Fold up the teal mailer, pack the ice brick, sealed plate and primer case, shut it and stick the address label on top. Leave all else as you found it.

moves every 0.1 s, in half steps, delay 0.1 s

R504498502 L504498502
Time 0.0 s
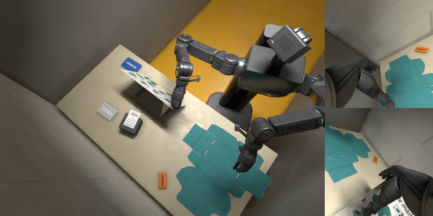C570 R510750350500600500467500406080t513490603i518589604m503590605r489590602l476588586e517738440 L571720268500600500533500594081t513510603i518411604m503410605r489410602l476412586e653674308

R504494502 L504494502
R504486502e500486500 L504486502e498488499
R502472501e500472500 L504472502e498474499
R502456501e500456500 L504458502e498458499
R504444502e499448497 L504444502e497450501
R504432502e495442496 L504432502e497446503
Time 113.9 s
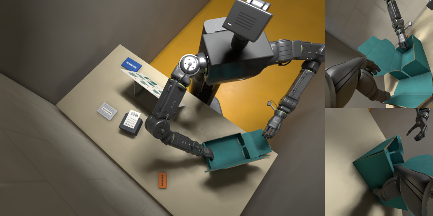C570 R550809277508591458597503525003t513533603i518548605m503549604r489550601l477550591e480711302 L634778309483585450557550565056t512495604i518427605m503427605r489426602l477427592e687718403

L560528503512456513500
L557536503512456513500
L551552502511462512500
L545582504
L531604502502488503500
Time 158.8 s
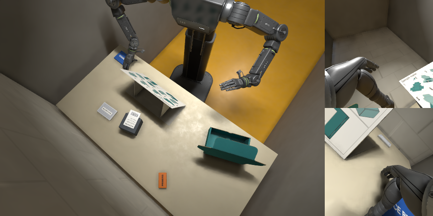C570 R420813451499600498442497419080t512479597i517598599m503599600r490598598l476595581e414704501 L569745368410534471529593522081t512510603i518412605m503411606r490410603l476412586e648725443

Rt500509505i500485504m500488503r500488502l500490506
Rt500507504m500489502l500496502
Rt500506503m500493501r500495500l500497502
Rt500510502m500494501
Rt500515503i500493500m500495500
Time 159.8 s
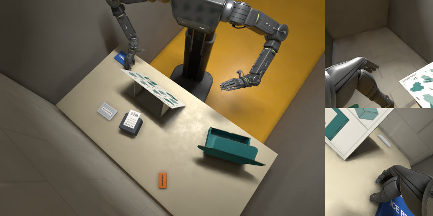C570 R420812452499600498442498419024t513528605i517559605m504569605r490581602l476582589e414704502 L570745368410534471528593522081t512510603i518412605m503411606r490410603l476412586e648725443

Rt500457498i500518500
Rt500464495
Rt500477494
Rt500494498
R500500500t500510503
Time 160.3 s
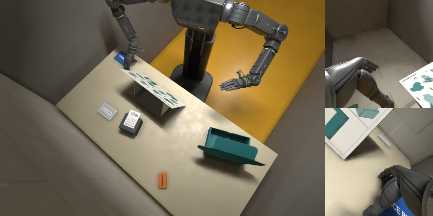C570 R420813451498600498442497419080t513485601i518580605m504581605r490581602l476582589e414704501 L569745368410534471529593522081t512510603i518412605m503411606r490410603l476412586e648725443

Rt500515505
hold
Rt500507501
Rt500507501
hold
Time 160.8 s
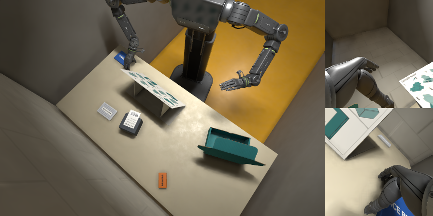C570 R420813451499600498442498419073t513495604i517580605m503581605r490581602l476582589e414704501 L569745368410534471529593522081t512510603i518412605m503411606r490410603l476412586e648725443

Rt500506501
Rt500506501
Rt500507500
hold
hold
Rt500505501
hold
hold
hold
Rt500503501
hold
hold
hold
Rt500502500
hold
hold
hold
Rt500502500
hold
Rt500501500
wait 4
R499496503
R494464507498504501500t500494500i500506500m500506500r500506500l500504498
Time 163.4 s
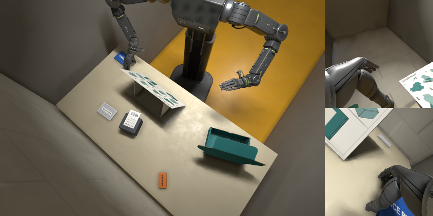C570 R420812451499600498442498419068t513499604i517580605m503581605r490581602l476582589e414704501 L569745368410534471529593522081t512510603i518412605m503411606r490410603l476412586e648725443

R485432516498508501500t500487497i500511497m500511499r500509499l500508495
R465426539500510500500t500483494i500515494m500516496r500516496l500512492
R443444562500510500500t501483491i500517490m500515493r500518492l500514490
R427466579500510500500t498486492i500515491m500513492r500513493
R423478581500510500500i500512492m500509494r500509494l499508493
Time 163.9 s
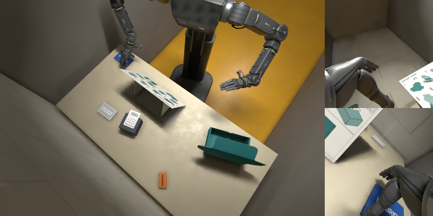C570 R415802456498600498438498422080t513483600i517593602m503596602r490596598l476594582e415695512 L569745368410534471528593522081t512510603i518412605m503411606r490410603l476412586e648725443

R443486558t500496497i500507494
R470492530i501505495
Ri501504496
Ri501503497
Ri500503497
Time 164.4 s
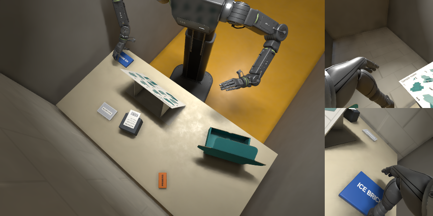C570 R404799467499600498434498425080t513474594i518603597m503605596r490605593l475601575e418689519 L569745368410534471529593522081t512510603i518412605m503411606r490410603l476412586e648725443

R501500502i500503497
Ri500503497
Ri500503497
Ri500503497
R499510498i500503497
R495540498i500503497
R492566497500498500500i500503497
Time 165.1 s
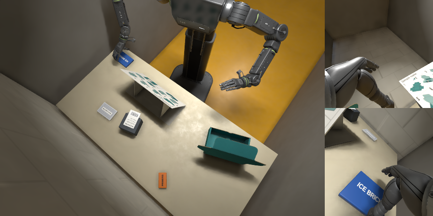C570 R404800467498600498434498425080t513474594i517603597m503605596r490605593l475601575e418689518 L569745368410534471529593522081t512510603i518412605m503411606r490410603l476412586e648725443

R495576498i500503497
R497564499i500503497
R500538500i500503497
Ri501503497
Ri501503497
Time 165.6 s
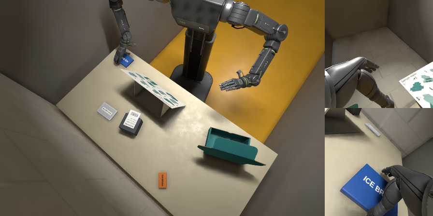C570 R403813467499600498435498424080t513474594i517604597m503605596r490605593l475601575e415699509 L569745368411534471529593522081t512510603i518412605m503411606r490410603l476412586e648725443

Rt500503502i500488506m500496503r500496503l501496504
Rt500508506i500477509m500490507r500490507l501491508
Rt500510507i500480507m500488508r500488508l501489509
Rt500509505i500497501m500488506r500488507l500489508
Rt500501501m500487504r500487504l500490506
